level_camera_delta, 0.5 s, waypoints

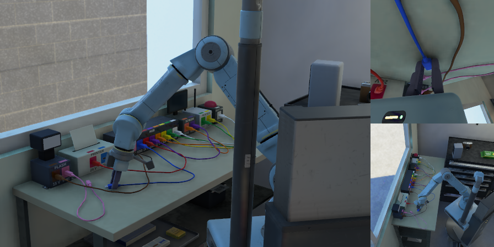R -207 637 1428, -25 97 -9, 32 0 -95, 17. Base. Camera 651, 0 29 96, 100 -1 0

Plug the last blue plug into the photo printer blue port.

R503483502500506500484 B500500500
